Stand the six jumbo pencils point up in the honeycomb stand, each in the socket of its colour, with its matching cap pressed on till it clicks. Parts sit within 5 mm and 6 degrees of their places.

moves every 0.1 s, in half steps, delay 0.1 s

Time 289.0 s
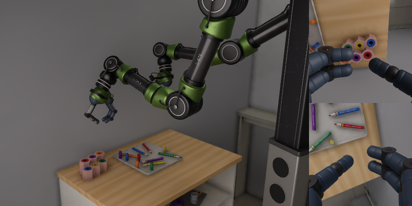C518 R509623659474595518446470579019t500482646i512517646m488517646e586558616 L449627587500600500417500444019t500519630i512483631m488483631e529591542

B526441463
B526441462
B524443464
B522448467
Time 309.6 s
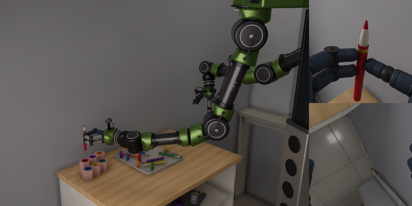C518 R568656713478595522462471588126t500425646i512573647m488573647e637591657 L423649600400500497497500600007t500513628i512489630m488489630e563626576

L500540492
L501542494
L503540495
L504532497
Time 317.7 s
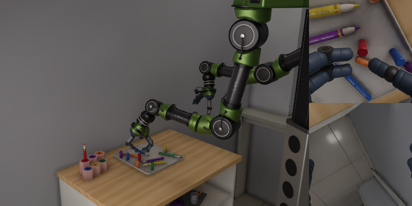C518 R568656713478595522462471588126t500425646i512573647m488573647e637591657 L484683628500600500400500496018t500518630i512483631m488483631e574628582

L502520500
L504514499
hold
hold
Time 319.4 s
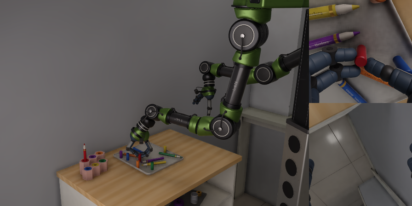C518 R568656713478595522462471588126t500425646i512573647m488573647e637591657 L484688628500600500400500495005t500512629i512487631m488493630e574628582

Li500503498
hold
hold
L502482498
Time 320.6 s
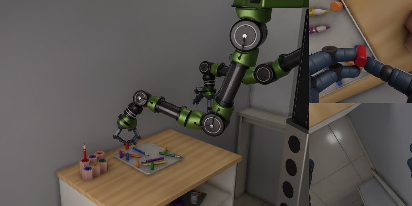C518 R568656713478595522462471588126t500425646i512573647m488573647e637591657 L466668621498600502401498484005t500512629i512487631m488493630e562625585

L368430436500478502500
L370428435500480500500
L374430436498482498500
L387438442497484496500
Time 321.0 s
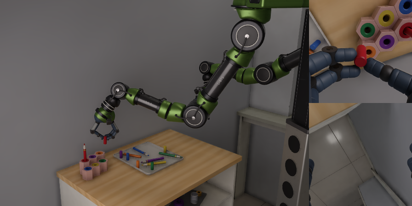C518 R568656713478595522462471588126t500425646i512573647m488573647e637591657 L442656610497600502404498471005t500512629i512487631m488493630e542616588

L407454450497488494500
L443478466499492496500
L474500481
L495508495
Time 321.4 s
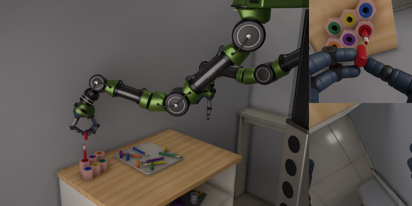C518 R568656713478595522462471588126t500425646i512573647m488573647e638591657 L424648601500600500407501463005t500512629i512487631m488493630e525604587

hold
hold
hold
hold
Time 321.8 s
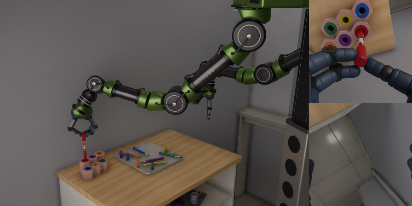C518 R568656713478595522462471588126t500425646i512573647m488573647e638591657 L423649600500600501407500463005t500512629i512487631m488493630e524603587

L502506500
L504514499
L504518499
L504518499
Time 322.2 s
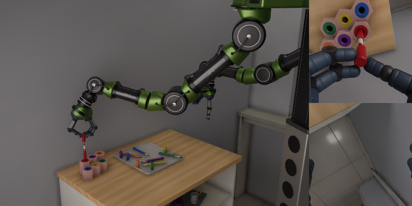C518 R568656713478595522462471588126t500425646i512573647m488573647e638591657 L423651600500600501407500463005t500512629i512487631m488493630e524603587

L504518499
L502518500
L502522500
L502524500
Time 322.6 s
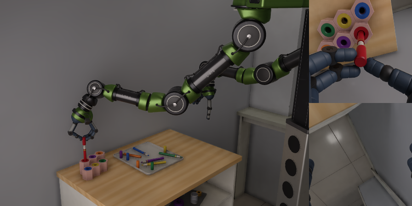C518 R568656713478595522462471588126t500425646i512573647m488573647e638591657 L423655601500600500407500463005t500512629i512487631m488493630e524604587

L504520497
L504514497
hold
hold
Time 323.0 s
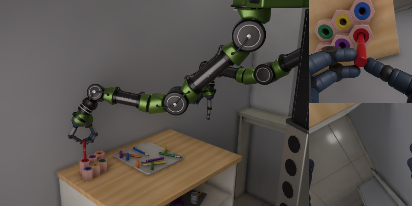C518 R568656713478595522462471588126t500425646i512573647m488573647e638591657 L423659601500600501407500463005t500512629i512487631m488493630e524604587

hold
L502498500t500499500
Li500501500
Lt500501500i500499500m500499500
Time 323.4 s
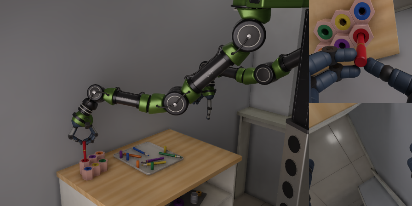C518 R568656713478595522462471588126t500425646i512573647m488573647e638591657 L423659601500600501407500463005t500512629i512487631m488493630e524604587

L504494499t500502500i500498500m500497500
L504488497t500504500i500496500m500496500
L504480497t500505500i500495500m500495500
L506472499m500492501
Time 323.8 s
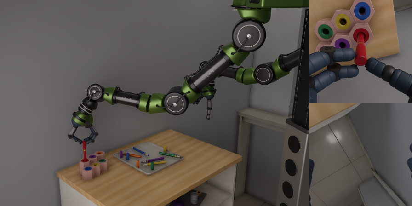C518 R568656713478595522462471588126t500425646i512573647m488573647e637591657 L423657601500600501407500463012t500516629i512483631m488490630e524604587

L510470498i500499500
L518474499
L524482499
L524492499m500499500
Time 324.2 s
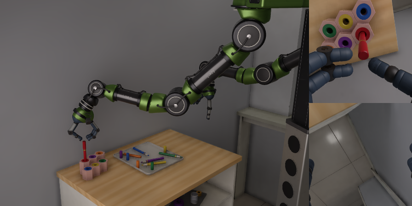C518 R568656713478595522462471588126t500425646i512573647m488573647e638591657 L425654601500600501407500463018t500518629i512482631m488484631e525605587

L520500500
L514508499
L508512499
L504516497
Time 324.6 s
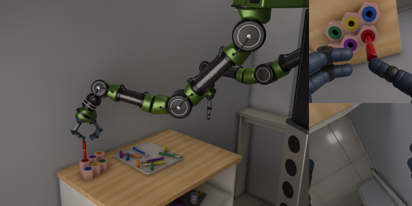C518 R568656713478595522462471588126t500425646i512573647m488573647e637591657 L428654601500600501407500463019t500518629i512482631m488483631e528607587

L504518497
L504524499t500501501
L504528499
L504530499t500504504
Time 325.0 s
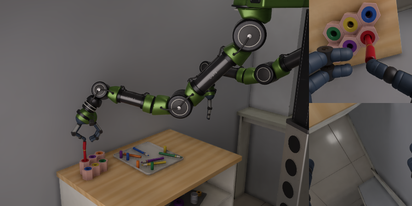C518 R568656713477595522462470588126t500425646i512573647m488573647e637591657 L428656601499600500407499463015t500515626i512482631m488483631e528607587

L506530499t500506505
L506530499t500508507
Lt500510508
Lt500512509
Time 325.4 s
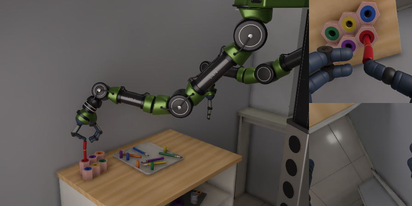C518 R569656713477595522462470588126t500425646i512573647m488573647e637590657 L427656601498600500407498463013t500513624i512482631m488483631e528607587

Lt500513510
Lt500514511
Lt500515511
Lt500516511
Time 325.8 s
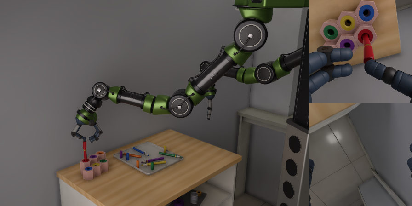C518 R569656713477595522462470588126t500425646i512573647m488573647e637590658 L427656601498600500407498463014t500514626i512482631m488483631e528607587

Lt500517511
Lt500517511
Lt500516510
hold
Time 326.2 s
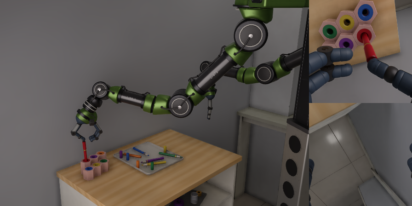C518 R569656713477595522462470588126t500425646i512573647m488573647e637590658 L427655601497600500407497463018t500517629i512482631m488483631e528607587

L506526497501500496500t500516509
L502512498500500498500
L502502500
L502494500502500498500t500512506
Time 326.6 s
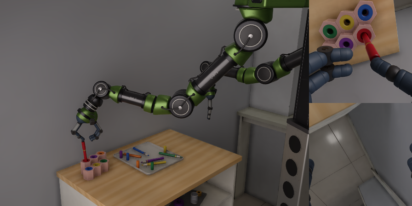C518 R569656713477595522462470588126t500425646i512573647m488573647e637590658 L427655601496600499407496463023t500522632i512482631m488483631e529607587

L514490508t500508504
L528486517504502499500t500501500
L554486539502506502500t500490494
L580506556503506504500t500488493
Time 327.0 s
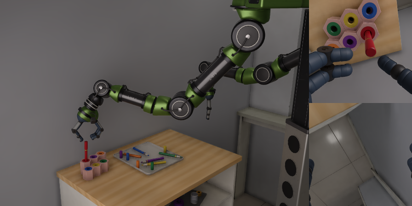C518 R568656713478595522462471588126t500425646i512573647m488573647e637591657 L430653604497600500407497464029t500528635i512482631m488483631e532610588

L600526575504506501500
L607540581504502499500t500495497
L610544585505496495500
L612546585505490493500
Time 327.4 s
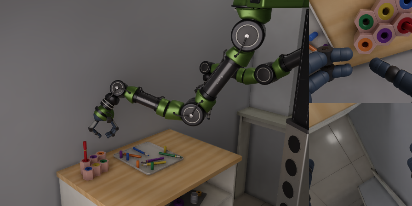C518 R568656713478595522462471588126t500425646i512573647m488573647e638591657 L446658616496600502406497466020t500519630i512482631m488483631e543616590

L614546584504484491500
L616546584502478489500
L618544584500470492500
L616544584497462494500
